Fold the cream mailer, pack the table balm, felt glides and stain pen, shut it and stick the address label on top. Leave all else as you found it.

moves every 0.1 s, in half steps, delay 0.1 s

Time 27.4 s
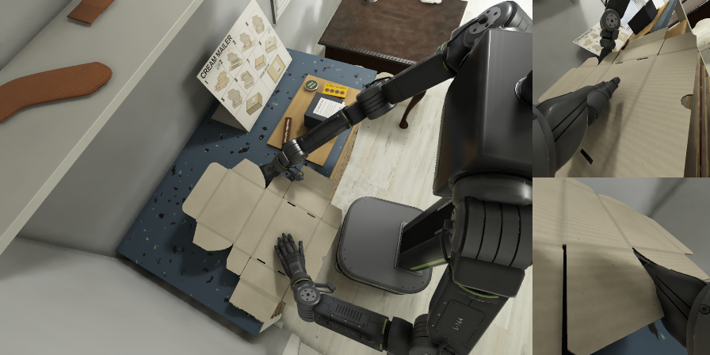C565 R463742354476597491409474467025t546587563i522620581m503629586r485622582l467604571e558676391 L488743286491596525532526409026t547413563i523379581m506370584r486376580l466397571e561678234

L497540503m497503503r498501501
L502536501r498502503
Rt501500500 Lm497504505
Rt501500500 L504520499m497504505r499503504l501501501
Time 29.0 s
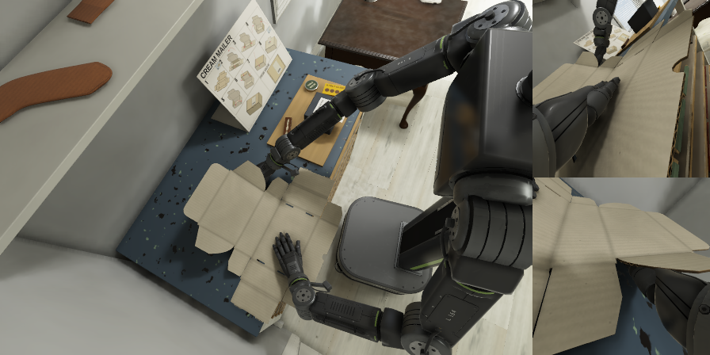C565 R459739354481598491414479454025t546587562i522620581m503629586r485622582l467604571e549668393 L487748287489595528532530410027t547413563i522378579m503369583r485377580l466396571e560681238

R581414459517462470500 Li502508508m498512513
R607430445522464468500 Li502507508m498513513r501506507
R617454440521468465500t501500500 Li502508508r501507508l500501501
R615476439521472461500 Li502508509l500499498
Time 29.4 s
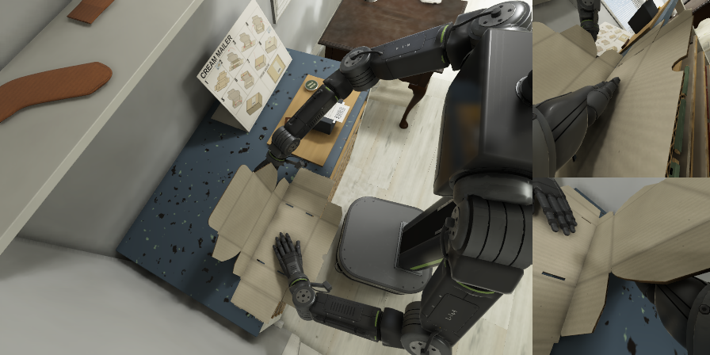C565 R472726347498600499424498435024t545588563i522620581m503629586r485622582l467604571e545657406 L487748287489595528531530410027t547413563i522378580m504369583r485377580l467398573e560681238

R607498445513478458500t501500500 Lm498513513r501508508
R597514450505482457500t503499500e491498484 Lm498514514
R583524458498488463500 Li502509508
R567528467496494471500t507498500 Li502509509r501508508l499498497
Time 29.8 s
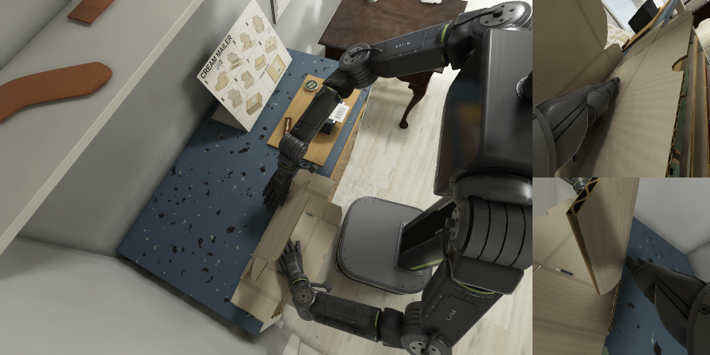C565 R488727339519598504433516428023t542589562i522620581m503629586r485622582l467604571e544656405 L487748287489595529531531410026t547413563i522379581m504369584r485378581l467398573e560681238

R547530475496496482500t507498500 Li502509508
R532532482496498488500t507497500
R522528487i501499501 Ll500499498
R517526489t506497500i503499502 Li502509509m498514513r502508508
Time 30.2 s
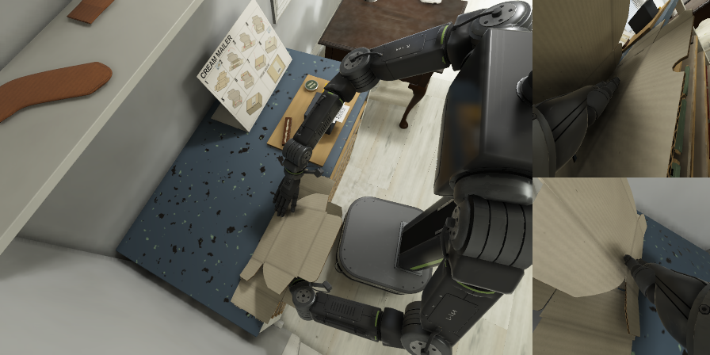C565 R494731336526596501434519427025t545588562i519623578m503630585r485622582l467604571e545659404 L487748287489595528531531410026t547413563i522379581m504370584r485378581l466398573e560681238

Ri503499502m501500500 Lm498515513r502508509
R510520491i506498503 Li502509509
R507516492t508496502i507496505 Lm498516514
Rt509495502i508496506m503498502
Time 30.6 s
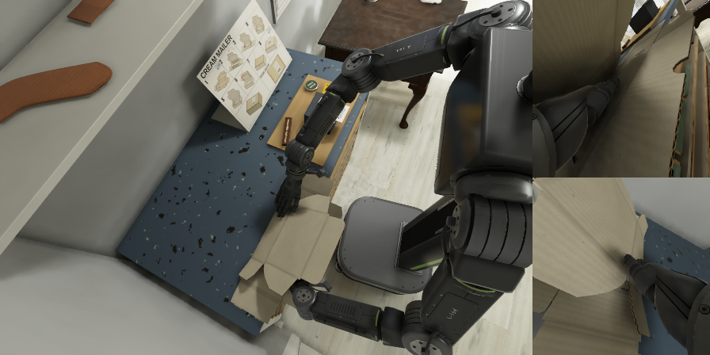C565 R495732336526597498433516428027t545588560i518625576m502631583r485622582l467604571e546660404 L487748288488595529532531410025t547413563i522380581m504371585r485378582l467398574e560681238

Rt510495502i508495507m503497503 Lm498516514r502509508
Rt509495503i506495507m503496504
Rt510494503i506492510 Lm498517515r502508508
Rt507495503i507491510 Lr502507507
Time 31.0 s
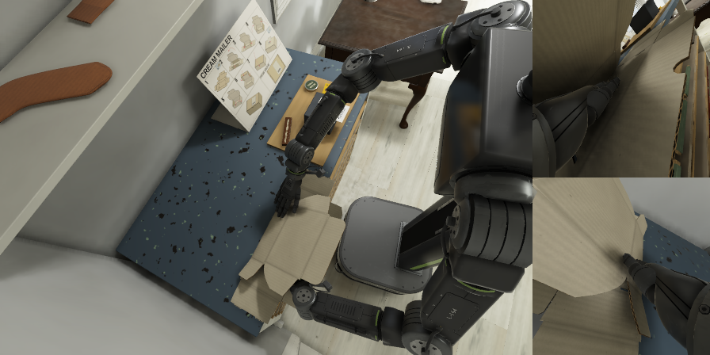C565 R494732336526597498433516428027t548587561i519624577m503630583r485622582l467604571e546660404 L487748288488595529532531410025t547413563i522380582m504371585r485379582l467398574e560681238

Rt505495503
Rt503496503i508491509m503498503
Rt501498503i508491509
Rt500499504i509491509m503497504 Li503508508
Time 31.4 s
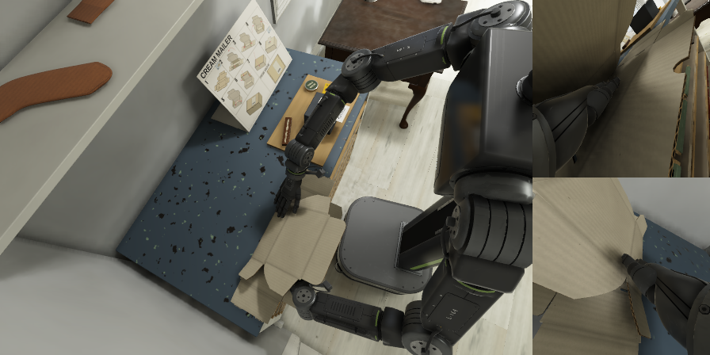C565 R494732336525597497432516428028t548586562i519623578m503630584r485622582l467604571e546660404 L487748288488595529532531410025t547413563i522380582m504371585r485379582l467398574e560681238

Rt498499504i509490510m503496505
Rt498499503i509490511 Lr502506506
Rt497499503i510489511
Rt496500502
Rt495500502i511489511m503497503 Li502508508m498517516
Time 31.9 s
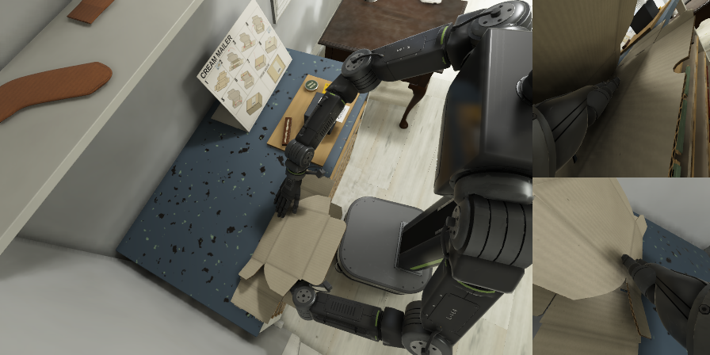C565 R494732336525597497432516428027t548586563i520623579m503629585r485622582l467604571e546660404 L487748288488595529532531410025t547413563i523380582m504371585r485379582l467398574e560681238

Rt494501502 Lr501506506
Rt498500501i512488511m504497503
Ri512487512 Lm498516515
Rt499500501 Li502507508
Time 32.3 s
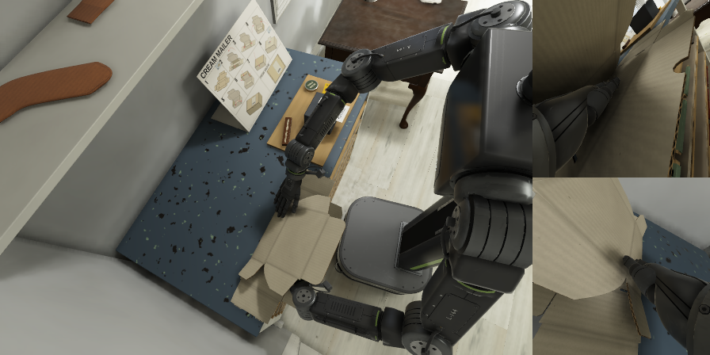C565 R494732336525597497432516428026t545587563i520623579m503629585r485622582l467604571e546660404 L487748287489595529532531410025t547413563i523380582m504370585r485379582l467398574e560681238

Ri512486512 Lm498517515
Ri512486513m503496504 Li502507507
Rt497500500i513485513 Li502508508
Li502507507m498516514
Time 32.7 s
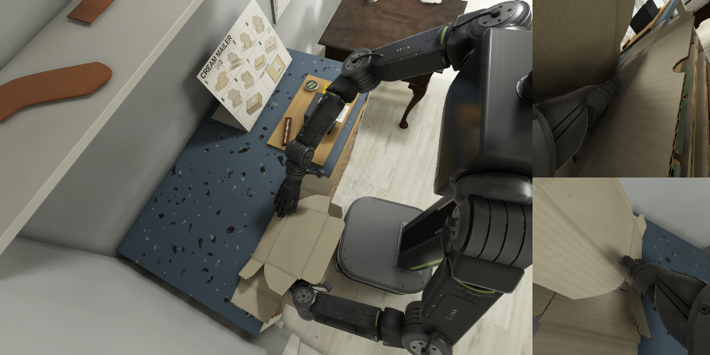C565 R494732336525597497432516428026t545587563i521622579m504629586r485622582l467604571e546660404 L487748287489595529531531410025t547413563i523380582m504371585r485379582l467398573e560681238

Rt498500500m502497504 Lm498516514
Rt502499500i513484514 Li502506506m498516514
Rt503500500i513483514 Lm498517514r501505505
Li502506505l500500499
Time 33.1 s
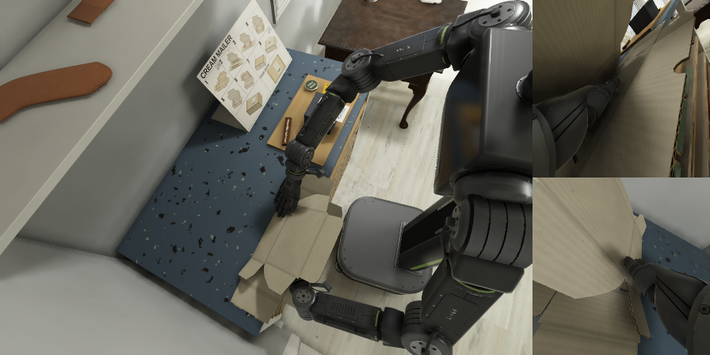C565 R494732336525597497432516428026t542587563i522622579m505629586r485622582l467604571e546660404 L487748288489595529531531410025t547413563i523380583m504371586r485379583l467398573e560681238

Rt506499499m501496504 Li502506505
Rt502500499i512482515 Li502506505r501504505
Li502506504l500499499
Ri512482515m500497503 Li502505503r501504504l500499499
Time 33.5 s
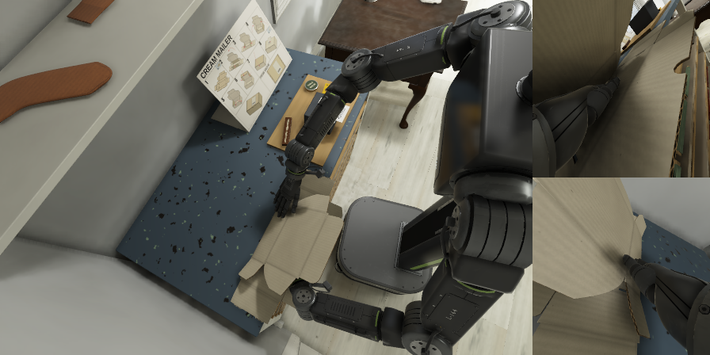C565 R494732336525597497432515428025t547587562i522622580m505628586r485622582l467604571e546660404 L487748287489595529531531410024t547413563i523380583m504371586r485379583l467399575e560681238

Ri512481515 Li502504503
Rm500498502 L506520496i502505503r501504504l500499498
Li502503502r501505505l500498498
Ri512481515m499498502 Li501505504m497518515
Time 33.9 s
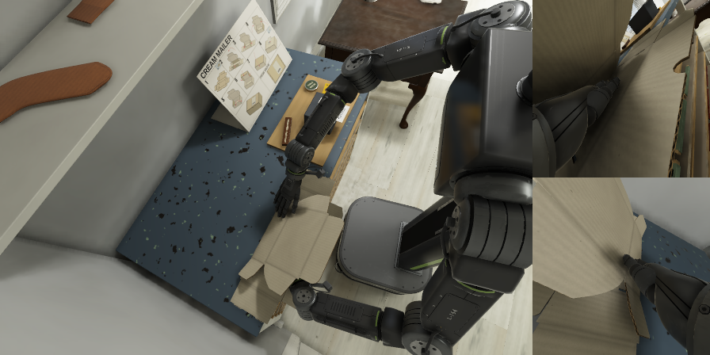C565 R494732335525597497432515428025t546587562i522621580m505628586r485622582l467604571e546660404 L487748287488595529531531410025t547413563i523380580m504370585r485378582l467398574e560681238

Li501501501
Li501504505m497518516
R511514498i512480515m499499501 Lm497519516
R504508501510490495500 Li501505506
R492500510513490498500 Lm497519517
R474490520516488502500i512480515 Li501503504
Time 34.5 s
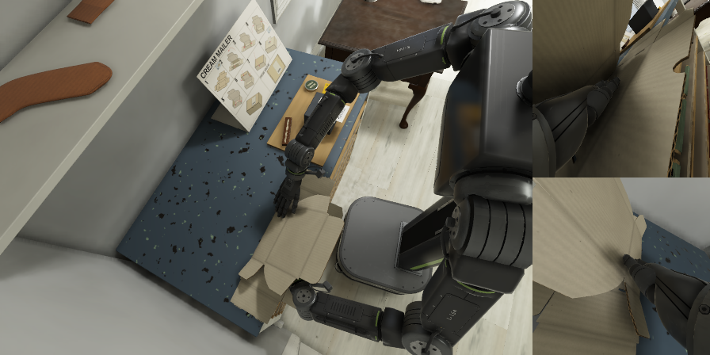C565 R494731336525597498432516428024t546587562i523621581m504628587r485622582l467604571e546660404 L487748287488595529531531410025t547413563i523380580m504370584r485378581l467397572e560681238

R459478532519488505500m500501499 Li500504505
R450476537521488507500i506482513 Li500505506m497520517
R447476542518488509500i501485511 Li500505506
R447484541517488511500i498489508m500501499 Li500506507m497521518
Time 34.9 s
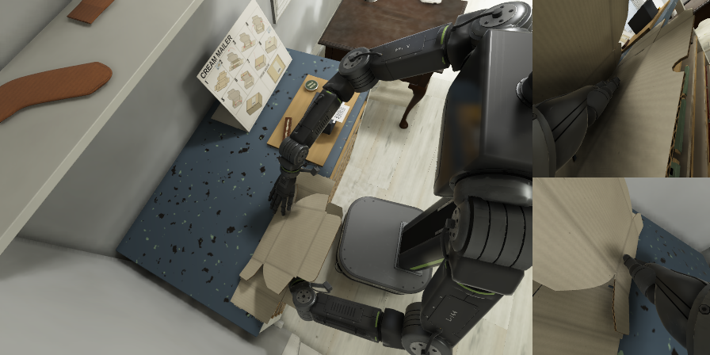C565 R489729339522597505435519427018t546587562i534609590m504628587r485622582l467604571e543657403 L487748287489595529531531410026t547413563i523379580m504370584r485378581l467397572e560681238

R449492535516490510500i498499501 Lr501506506
R455500531514490509500i498504498 L506514496
R461506526510492508500t499500501i496509495 L508510494m498521518
R468510525509494505500t499500502i494512492 L511504493r501506506
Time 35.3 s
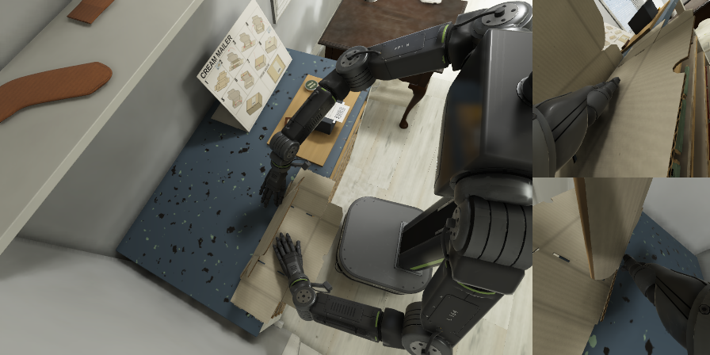C565 R480727346516598515438522424016t548588560i531604595m504629586r485622582l467604571e540654401 L487748287489595529531531410025t547413563i523380582m503371585r485379582l467397572e560681238

R473514522508494503500t498500502i494511491 L513498494
R478518520t496500504i494508493 L513490492m498520516r501505506
R483514513504496501500t500499501i496506494 L514484490i501504504
R489510513502496501500i498505495 L513480492492502497500i501504504m500520514r501502503e499480472
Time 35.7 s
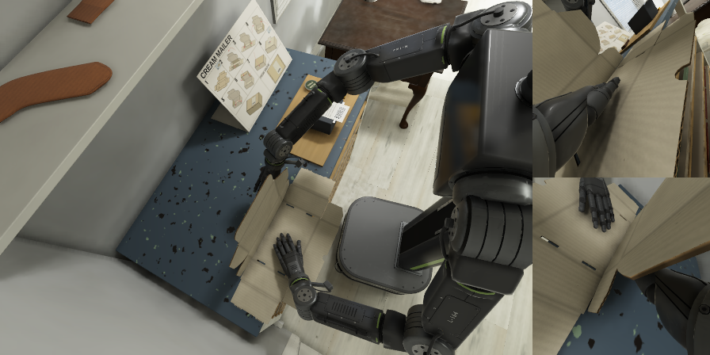C565 R475729349515597518440523423022t547587562i524617585m504629586r485622582l467604571e539654398 L488746287490596527532529410021t547413563i522383585m502375590r485382586l467397572e562679235

R493508519502496501500t500500499 L510476495491506497500i500499499m501515511r500499499e492478474
R499506525503496499500t499500500 L502472501488514498500i500496495e476478477
R506504532503494499500 L494470506485520499500i499495495m502506504r500497497
R514498539503494499500 L482464515480530501500i500496496m502502502r500496496
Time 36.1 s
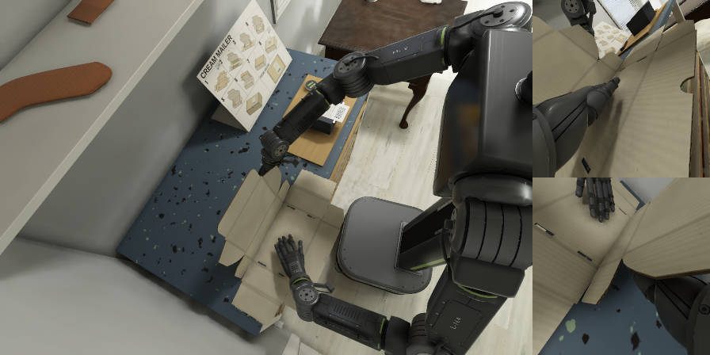C565 R474730352515597519442524422025t546587562i523621581m504629586r485622582l467604571e539654397 L488742286491597523529525407016t547413563i523382584m501385598r486382587l467397572e560676231

R521494543503494497500 L474462518478536503500m502498498r500497496
R527490548505494498500e511488546 L468460523475542504500m501488490r500499498
R530490551505494498500e512486549 L466460524475544504500i500500499m501487489
R532488552505494498500 L465460526475546504500m500491493r500501500
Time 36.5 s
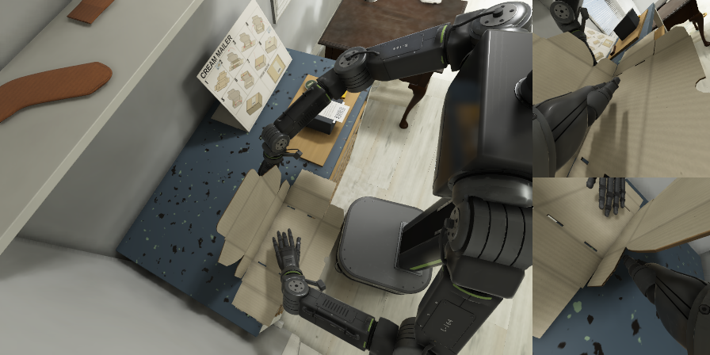C565 R477729358515596522445526421025t546587563i523621581m504629586r485622582l467604571e541653404 L484737289494599513510514401021t547413563i523379582m503380594r486381585l467397572e549673231

R534490555503492497500 L466460524475544504500m500494495r499497496
R537498562504490495500 L474470518480534503500m500497497
R538506567504490495500 L485480512487522502500m500498497
R530508553 L494488506i500500501
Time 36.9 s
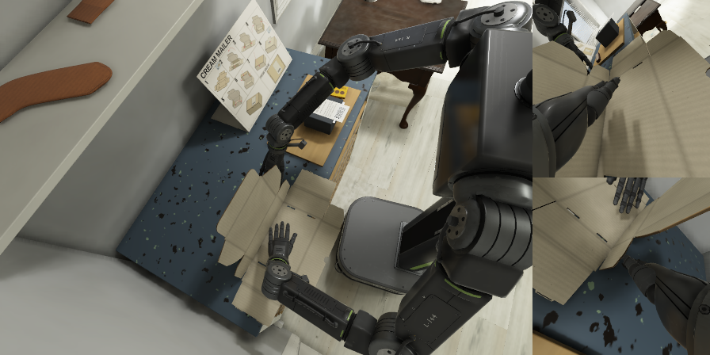C565 R481728367515596525449529419025t546587563i523621581m504629586r485622582l467604571e545652412 L479731292493600502488502401025t547413563i523379581m503372587r485381585l467397572e539671234

R520506533 Lm500501500
Lm500501500
Lm500501500r500501500
L502500501i500500499m500496495r500498497
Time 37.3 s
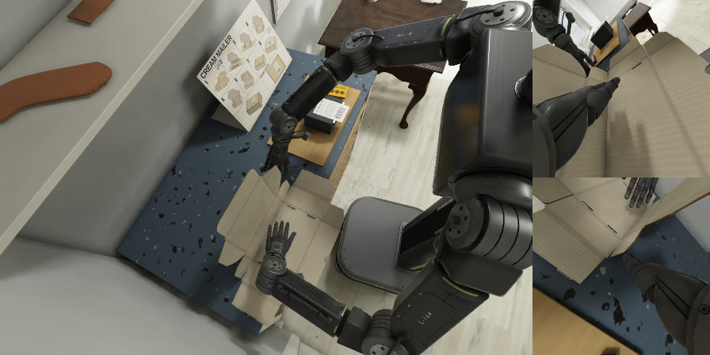C565 R484729373516595526451530418025t546587563i523621581m504629586r485622582l467604571e546652415 L478730292493600501485500401023t547413563i523379582m503376591r485381585l467397572e538671235

hold
Li500500499
hold
hold
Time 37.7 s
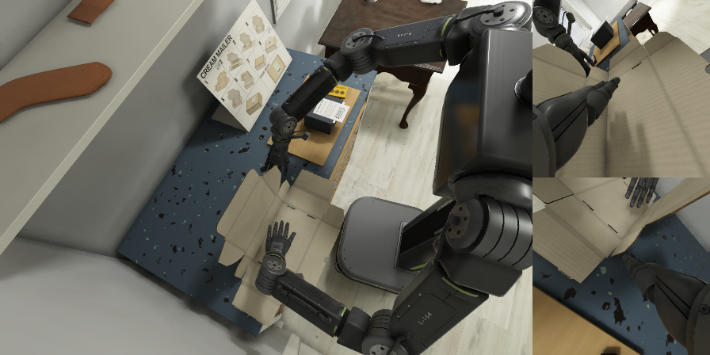C565 R484729373516595526451531418025t546587563i523621581m504629586r485622582l467604571e546652415 L478731292494600501485500401023t547413563i523380581m503374590r485381585l467397572e538671235

R504498501 L503498503
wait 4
Lt503501500i499501502m500499498r500500499
Lt516515509i498506508m500501501
Lt518540525i497518517m500514510r501505504l501502502
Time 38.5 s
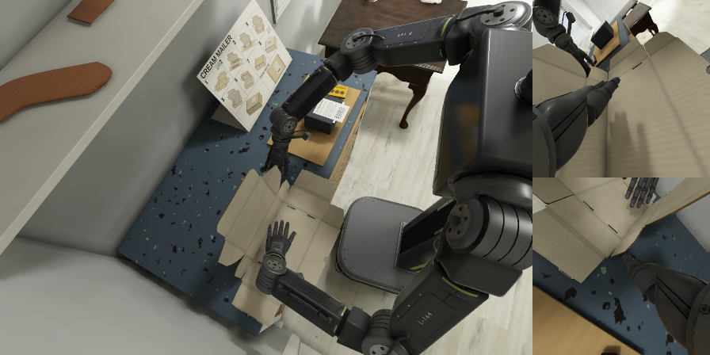C565 R484729373516595526451531418025t546587563i523621581m504629586r485622582l467604571e546652415 L479730292494600501485500401023t547413563i523380581m503374590r485381586l467397572e538671235

Lt500564537i496525519m500527513r503516511l504507508
Lt465577535i497525516m500531512r503523513l507509509
Lt451562518m500519505l507510509
Lt462538504m500509501r501510503
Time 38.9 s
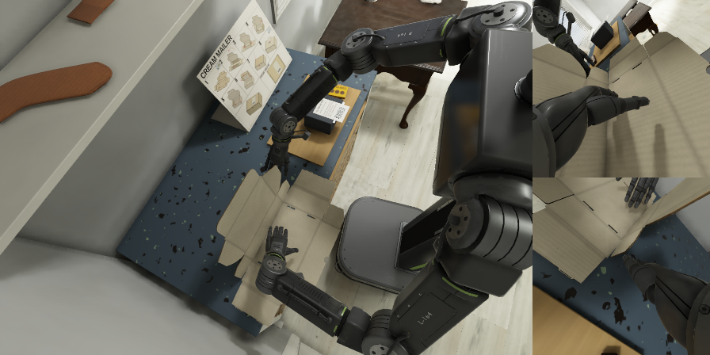C565 R484729373516595526451531418025t546587563i523621581m504629586r485622582l467604571e546652415 L479730292494600501485500401058t554472599i518403601m503400604r488398599l471402578e538671235

Lm500504500
Lt493507498r501503500l502504503
Lt496503499
hold
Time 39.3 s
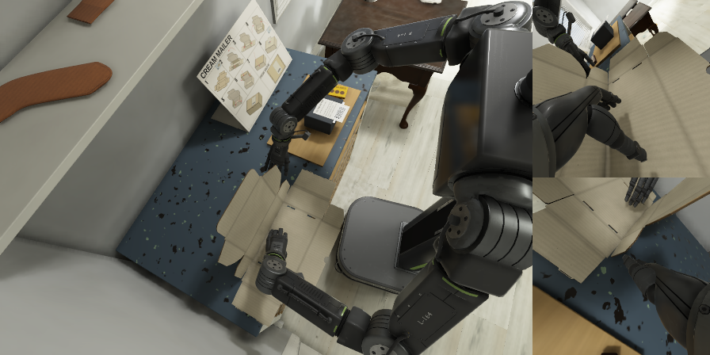C565 R484729373516595526451531418025t546587563i523621581m504629586r485622582l467604571e546652415 L479730292494600501485500401081t515510603i518411604m504410605r489409602l475410584e538671235

hold
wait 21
L497502503499506502500t499495501i500505501m500506500r500505500l500504502
L491506507499512502500t500487503i500507502m500503501r500508500l500506503
L482512515500520500500t500494501i500504501m500502500r500502500l500501501
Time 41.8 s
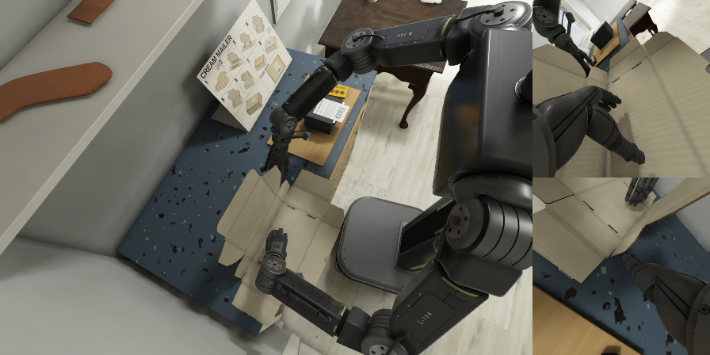C565 R484729373516595526451531418025t546587563i523621581m504629586r485622582l467604571e546652415 L478731293493600501483500401079t513506604i518415605m504414605r490415602l477415587e538671235

L479518518500524500500t500496500i500504500m500505500r500504500l500500501e457502538
L481524517500520500500m500504500e461502537
L488528510m500505500l500503501e473504528
L496526505t500490501i500504501l500502501
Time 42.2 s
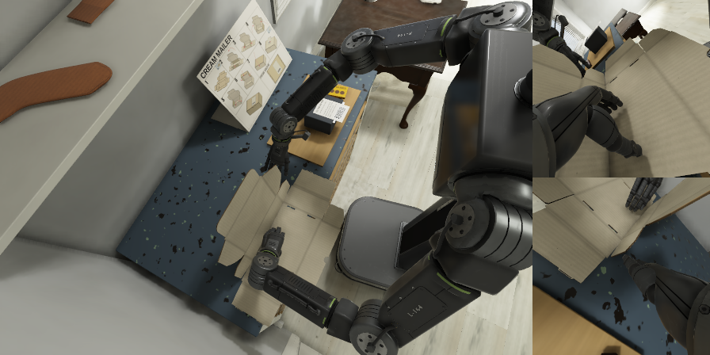C565 R484729373516595526451531418025t546587563i523621581m504629586r485622582l467604571e546652415 L475735295494600502472500404071t513502604i518419605m504418605r490418602l477418589e532672241

R507498498 L499520502t500501500i500501500
R520498486502504501500 L502516501t500501500i499500500
R539500469503510499500
R563498444503518497500e511498517
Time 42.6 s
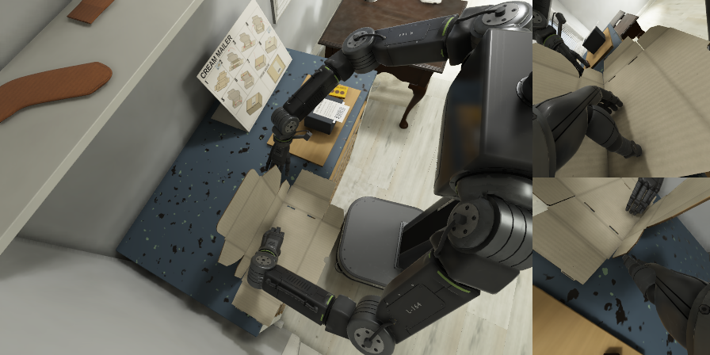C565 R487729371516595527450531419025t546587563i523621581m504629586r485622582l467604571e547652416 L474735295493600503472501404070t513502604i518420605m503419605r490419602l477419589e531672242

R585496422503526497500
R593494408503534497500
R588494402503540497500 Lt499500500
R574494401501546498500
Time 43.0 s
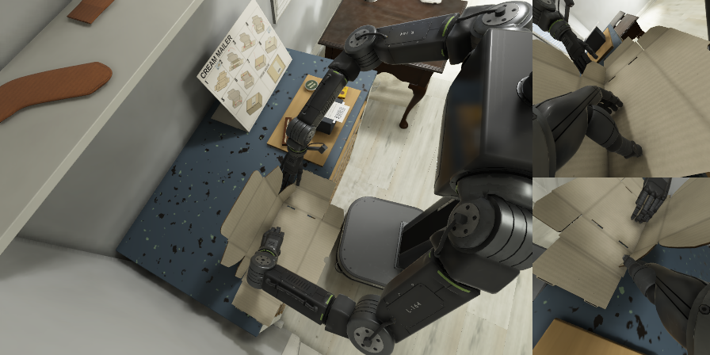C565 R500729359522594526438533429025t546587563i522621581m504629586r485622582l467604571e549653418 L474735295494600503471501404070t513502604i518420605m504420605r490419602l477419589e531672242

R559494402501550498500
R543496403498552499500 Lm499500501
R526496403498552499500i503500499
R509500405498554499500 Li499498499
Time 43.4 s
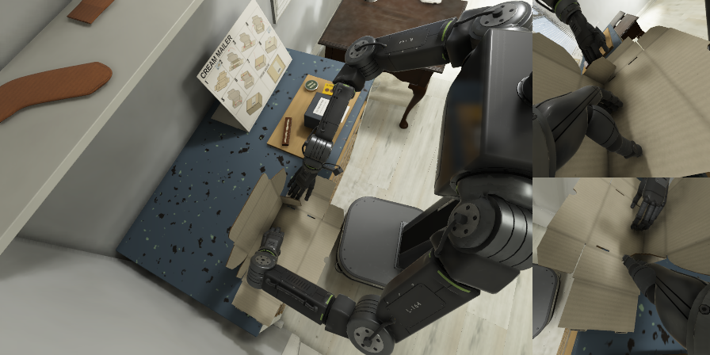C565 R508728346527594520423534446025t546587563i521620582m504629586r485622582l467604571e549657413 L474735295494600503472501404070t513502604i518420605m504420605r490419602l477419589e531672242

R492502410500554500500e480528419
R472508413500554500500i502500500
R458510421500550500500i500501500 Li500500501
R463510442500536500500m501501499 Li501501501m499499501
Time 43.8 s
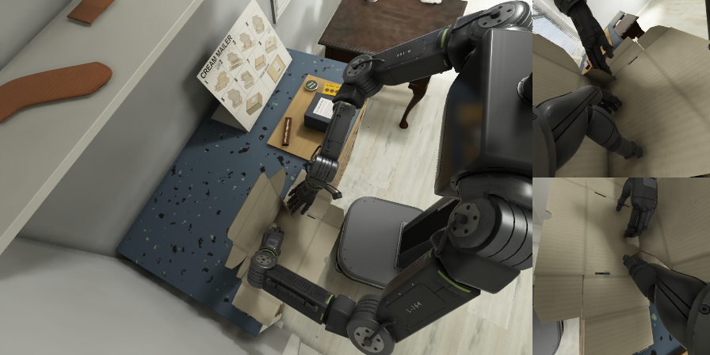C565 R505729330533594510410534473024t546587563i524620581m503628587r485622582l467604571e546663398 L474735296493600503472500404071t513503604i517418605m504420605r490419602l477419589e531672242

R482506468499518502500i499500500
R519498490499494504500i499500500m501502498 Lt498498500m499499501
R553494500497476508500m501502498 Lm499499501
R579492499496464511500 Li501502500
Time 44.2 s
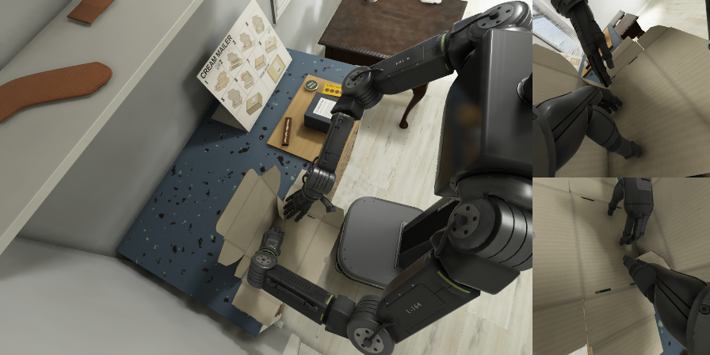C565 R505729326533594508408534478025t546587563i523621581m503629586r485622582l467604571e545664393 L474735295493600502472500404071t513503604i517418605m504420605r490419602l477419589e531672242

R597494490495462515500i500499500m501501498 Lt498498501i501503500m499499501
R609498475491466518500m501500499e533518537
R619504460490472522500m500499500e539528522
R625508447487476525500e546538508
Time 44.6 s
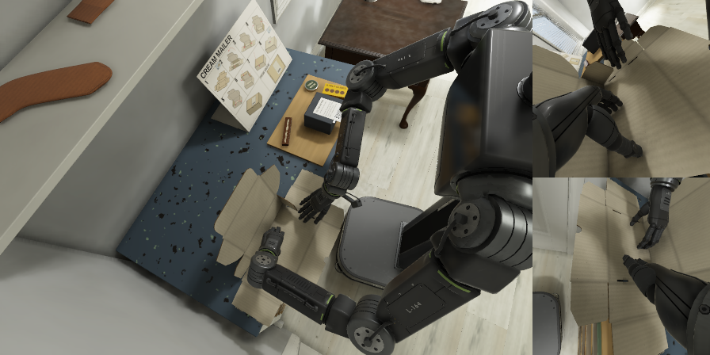C565 R521729323520597510412523459025t546587563i523620581m504629585r485622582l467604571e551667401 L474735296493600502472500404071t513502605i518419605m504420605r490419602l477419589e531672242

R628512440484480526500m499500501e553550494 Lm498498501
R626522435484484528500i500500501e561556484 Lt498498500i500503501
R618534432481486529500e565560472 Lm498498502
R603550431482488527500e572560464
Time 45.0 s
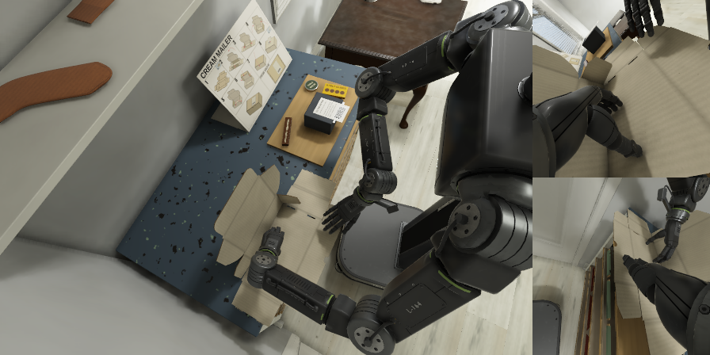C565 R540732314505600503414506449025t546587563i523620581m504629585r485622582l467604571e560675399 L475735295493600502472500404070t513502605i518419605m503420605r490419602l477419589e531672242

R586566437482490526500e589564464
R557582453486490522500e584554468
R532592471487492519500i500500499e567540473 Lm499498501
R508600484491492514500 Lt498498500
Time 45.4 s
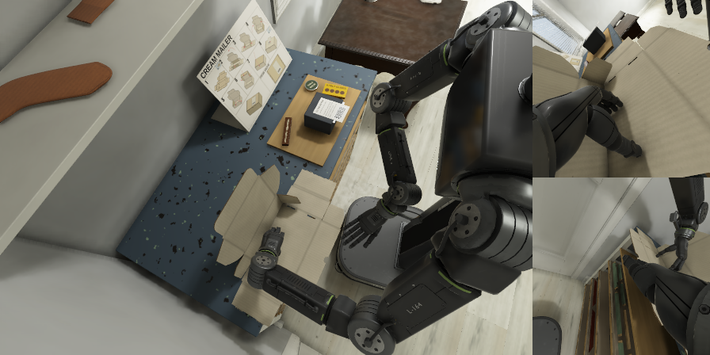C565 R550743305492600495417490445025t546587563i523620582m504629586r485622582l467604571e572684394 L475735295493600503472501404070t512502605i518420606m503420606r490419602l477419589e531672242

R489598494492494512500
R462574499 Li500501500m499497501
R437542505
R419516507i500500501e460486492 Lt499498500
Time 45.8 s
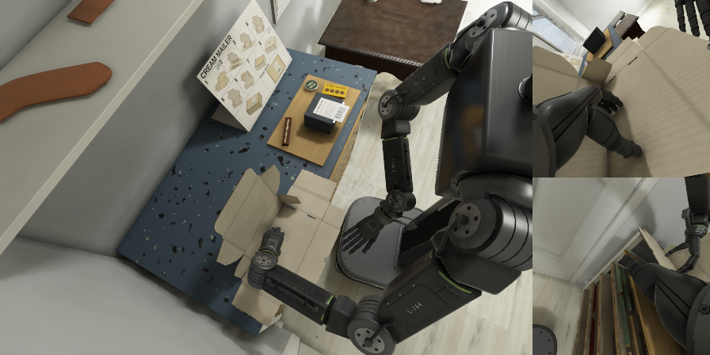C565 R548755303487599491419485443025t546587563i523620581m503629586r485622582l467604571e575686391 L475735295493600503472501404070t512502605i518420606m503419606r490419602l477419589e531672242

R413494507501498498500
R428462506502496494500
R447428506505494491500 Lt499498500
R463396514509492486500e424444534 Li500501500
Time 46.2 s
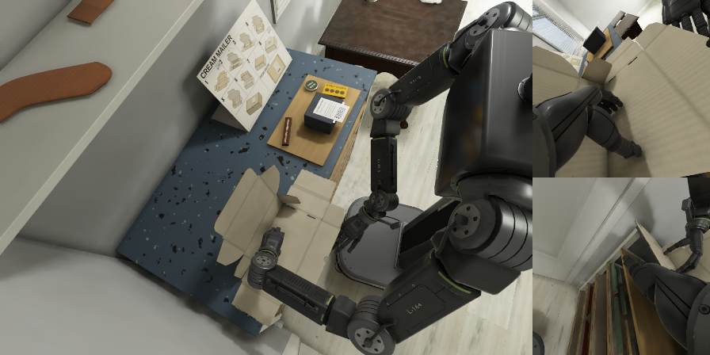C565 R536753304488599492420486442025t546587563i523620582m503629586r485622582l467604571e569684390 L474735295493600503472501404070t512502604i518420605m502419606r490419602l477419589e531672242

R468378525516490480500i500500499l500499501e412430538 L503516499498502499500m501498501
R461374537520490473500e403414540 Lm501498500
R451382548523490470500e404406536 Li500500499m502498500
R433402561526490469500e409400533 Lt499499500i500500499
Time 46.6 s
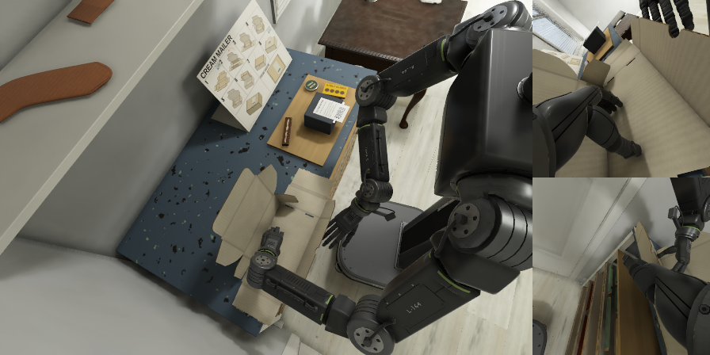C565 R530734309500600500422500438025t546587563i523620581m503629586r485622582l469601575e554671397 L474735295493600503472500404070t512501604i517420605m501417605r490419602l477419589e531672242

R422428570528490470500e418400526 Li501500500m503500500
R420458569527488472500i500500501 Lm503501501
R429486562524490475500l496503497 Lt500501500m503502501
R450508546516492480500l495503496
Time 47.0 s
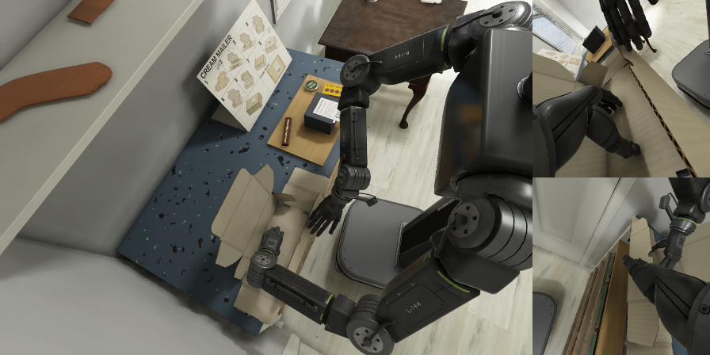C565 R519726320515598514428521434025t546587563i523620581m503629586r485622582l470602573e543658401 L474735295493600502472500404070t512500604i518420605m503416605r490419602l477419589e531672242

R473522528r500498502l495502497 Lt501502500m502503500
R488530517l495501498 L505516498i500500501m502504501
R499534510503500497500i500500499r497498502l497500499
R502534507r496498502l501499501 Li501499501m502504501
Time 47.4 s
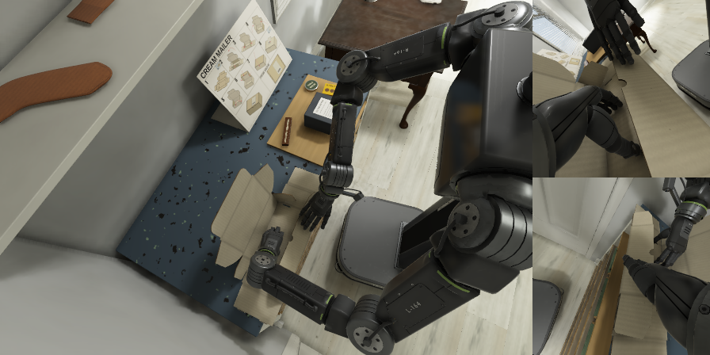C565 R516729323518597517430525433025t546587563i523620582m503629586r489625578l464605569e542657400 L474735296493600503471501404069t511501604i517420606m504418605r490419602l477419589e531672242

R501530504r496496504l502500501 Lt502502500m501504500
R499524504l502499502 Li502498500m501504500
Rr495495506l502498503 Lt503503500
Ri500500501r495494507 Li502497499
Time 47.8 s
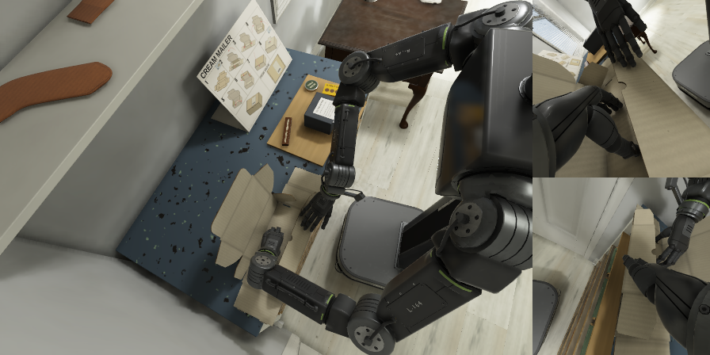C565 R516731323515597516430522432025t546587563i523620581m504630585r489627575l465606568e543658401 L474735296493600503471501404067t511501604i516421606m505421605r490419602l477419589e531672242

Rr494494508l502497504 Li503497499m500501500
Rr494493508 Lt504503500m499501500
Rr493492509l503496505 Li503496499m499500500
Rr493491510
